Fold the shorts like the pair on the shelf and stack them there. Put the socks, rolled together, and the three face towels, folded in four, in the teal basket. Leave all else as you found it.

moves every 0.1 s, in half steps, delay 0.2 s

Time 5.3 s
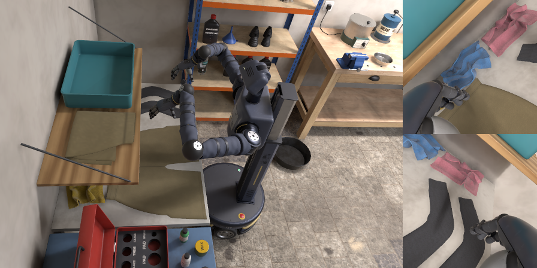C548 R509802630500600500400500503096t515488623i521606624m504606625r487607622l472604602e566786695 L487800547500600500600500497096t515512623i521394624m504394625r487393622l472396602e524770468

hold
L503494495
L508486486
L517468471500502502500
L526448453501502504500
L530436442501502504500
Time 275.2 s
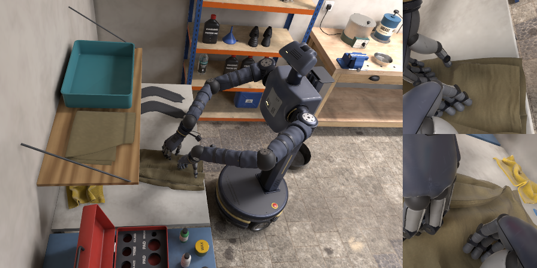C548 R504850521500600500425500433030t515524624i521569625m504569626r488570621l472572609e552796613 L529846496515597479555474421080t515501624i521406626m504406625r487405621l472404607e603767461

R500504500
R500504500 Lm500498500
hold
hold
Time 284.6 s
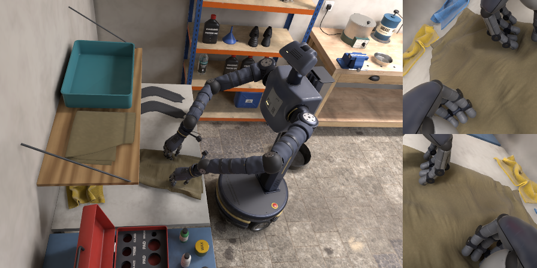C548 R505851522500600499426499433022t515528624i521564625m504566625r488559621l472561609e552797614 L518851481499600500597501478034t514477624i521428625m504428625r488427621l472426609e608765456

R519508515 L527508515t501499500i500501500r500505500l500505500
R519508513502496500500 L525508514500496498500t501494500i500504500m500501500
R519508513 L525510514t501489498i500507499m500503499
R519508513502498498500 L525510516500498498500t501489498i500507499r500502500
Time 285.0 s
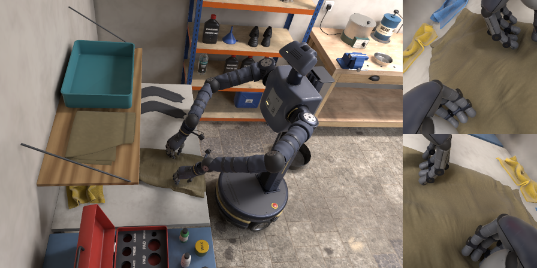C548 R509851524500600500427500431022t515529624i521565625m504566625r488559621l472561609e552798618 L522851484499600500598501480033t515476623i521428625m504428625r488431622l472429609e610762455

R519508513502496498500 L525510516500496498500t501495499m500503499r500502500l500502500
R519508513 L525508514t500501501i500502500m500502500r500503500l500502500
R519508515500496500500 L527510513501498496500t500503501l500503500
R519508515 L527510513501496496500t500504501r500502500
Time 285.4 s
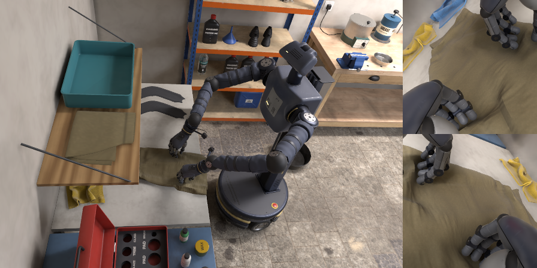C548 R513851527500600500429500430022t515529624i521565625m504566625r488559621l472561609e552799622 L527851487499600500598501482022t515468622i521432625m504431624r488433622l472432609e612761453

R517508513502498498500 L525510514t500503501r500502500
R512508510502498498500 L521512513500498498500t500503501m500500501
R509508506 L514512508i501500500
Lt500502501
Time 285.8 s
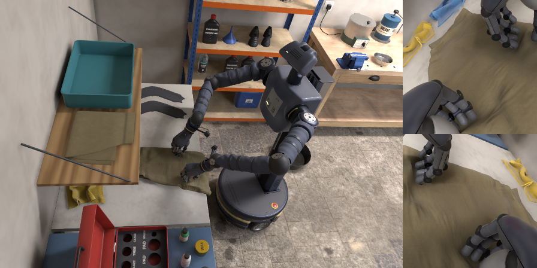C548 R516851529500600500430500428022t515528624i521565625m504566625r488559621l472561609e552799625 L531851490499600500599501484024t515471623i520432625m504431624r488436622l472434609e615762451

Ll500501500
hold
Lr500501500
Lm500501500
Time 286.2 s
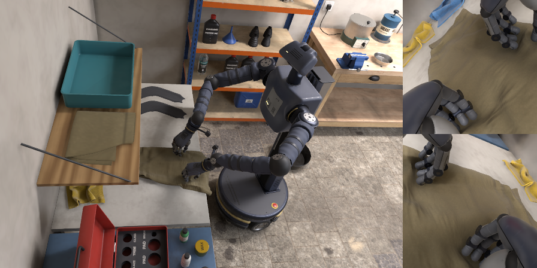C548 R516851529500600500430500428022t515529624i521565625m504566625r488559621l472561609e552800626 L531851490499600500599501484025t515471624i521432625m504431625r488436622l472434609e615762451

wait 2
R498508502
R496510503 L502510500
R492510501 L498510500
R486508501 L496510501
R482508501502500500500 L494510499l501501500
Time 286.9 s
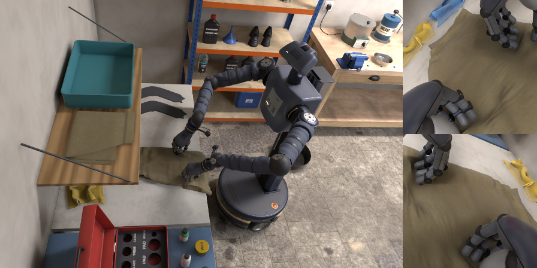C548 R516851529500600499431500428022t516528624i521564625m504566625r488559621l472561609e552800626 L531851490500600500599500484024t515472624i521432625m504432625r488436622l472434609e615762451

R482510501 L491510497
R486510501 L491510497i500499501
R488508500
L496512499r500501500
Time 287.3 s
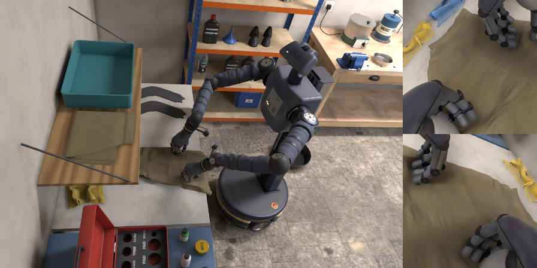C548 R514851529500600500431500428022t516526625i521563625m504565624r488559621l472561609e552799624 L530851490500600500599500484026t515474624i521434624m504433624r488437622l473435609e614762452

hold
Li500499501
hold
Ll500501500
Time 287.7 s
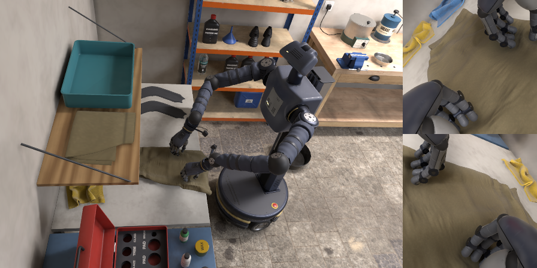C548 R513851529500600500431500428023t516526625i521563625m504565624r488559621l472561609e552799624 L530851490500600500599500484026t515475624i521435625m504433624r488438622l473435609e614762452

Lt500498500i500499500m500500501r500501500
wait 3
Lt500497499
hold
L500510498
R496500501498502500500t499496501i500507502m500506502r499507502l500506501 L500502498502498500500t500503501i500493501m500494501r500494501l499494501
R496488503496506499500t499482502i500522503m500520503r499522503l497520501 L501492496502496500500t500518502i500479502m500480502r500481502l498479501e516508489
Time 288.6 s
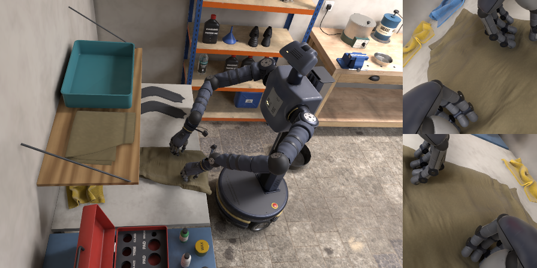C548 R513851529500600500431500428023t516526625i521563625m504565624r488559621l472561609e552799624 L530851490500600500599500484025t515474624i521435625m504434625r488439622l473436609e614762452

R501468504492514499500t499471500i500532501m500530501r500536501l499533497 L505470493507494503500t500529501i500469501m500474502r500467501l499472498e531508480
R507446503486520501500t500473499i500529499m500524500l500529495 L509448492510490508500t500528499i500472499m500473499l499475496
R514446501484522501500t500483498m500517498l502516496 L515446491510490512500i500484498l501484495
R518462501482520503500r500509498l502506498 L517460491510490512500r500491498l501492497
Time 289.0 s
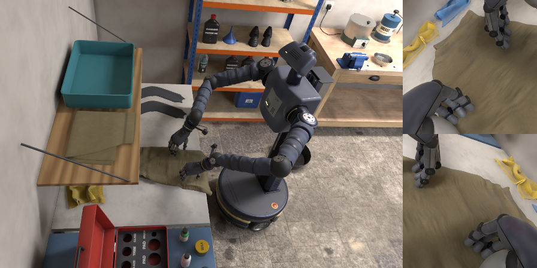C548 R513845530500600494424496435076t515501626i521593627m504591626r487591624l470592608e551799627 L530845489497600504599503489077t514499626i521406626m504409627r488409624l471410608e619763449

R522476500483518505500l501503499 L519476491510492512500t501502500i500499500l501496498
R526482497483518507500r500503499l501503499 L521482490509492515500l501498499
R533482494483518509500 L525482489509492519500
R542484495484518513500 L528484489510494521500
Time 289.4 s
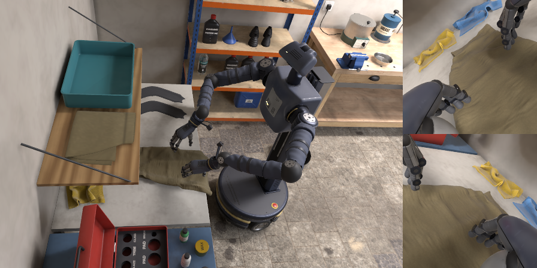C548 R518838529495598481416486448090t515494625i521599626m504599625r487600622l472598605e553802631 L534838487487598511599514496091t515506625i521400625m504401625r488401622l472401605e630764444

R548486493482516515500e517528503 L530486488510494523500
R551488491483516517500e518530497 L532488488508494523500
R557490488484514521500 L534492488509494527500
R562494485484514523500 L538494487509494529500
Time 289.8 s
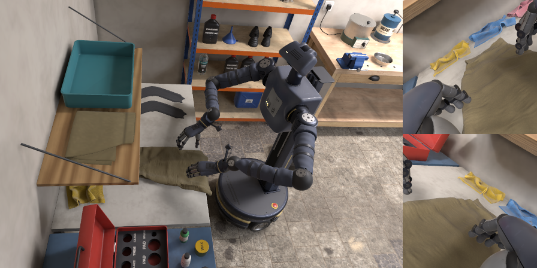C548 R528834527479593469413468463090t515494625i521599626m504599625r487600622l472600605e556808632 L540834485468593517595532503090t515506625i521401626m504400625r488400622l472401605e643771440

R566496484484512525500 L540496487507496529500
R568498484485512527500 L540498487505496530500
R556500486486510525500e526532473 L533500490505498526500
R541500491491506518500 L523500494504498520500
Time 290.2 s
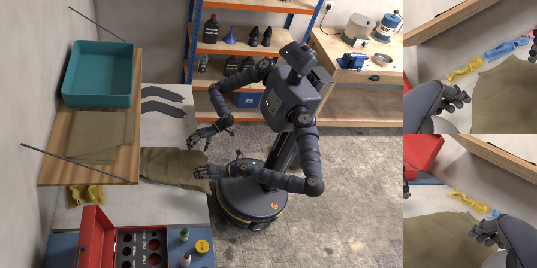C548 R540833524462584462417451474090t515494625i521599626m504599625r487600622l472600605e563818627 L547833482450584520587549508090t515506625i521401626m504400625r488400622l472401605e659779439

R521500494496502509500 L511502496
R508502499 L504502499501500504500
hold
hold
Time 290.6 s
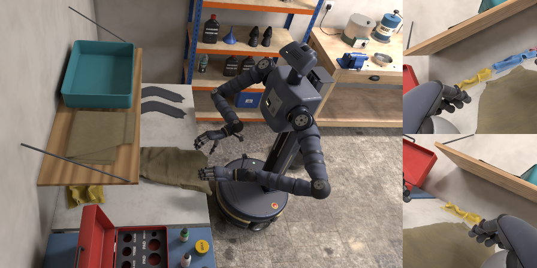C548 R546833522454579459421443479090t515494625i521599626m504599625r487600622l472600605e565821624 L550833481442579521582557510090t515506625i521401626m504400625r488400622l472401605e665782439

R500500500
R508500501499502504500 L508502501501500504500
R516504501497502509500 L516504501501500508500
R531510503495504515500 L531508501501502516500
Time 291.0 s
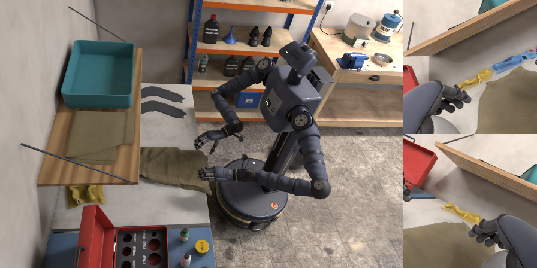C548 R546833522453578459421442480090t515494625i521599626m504599625r487600622l472600605e565821624 L551833481441578521581558510090t515506625i521401626m504400625r488400622l472401605e666782440

R541514505494506521500 L541512501498502523500
R545518504492506526500 L545520502499502527500
R541524505493504528500e523520490 L541522503499502531500
R535530504493504528500e521518490 L535528504499504531500
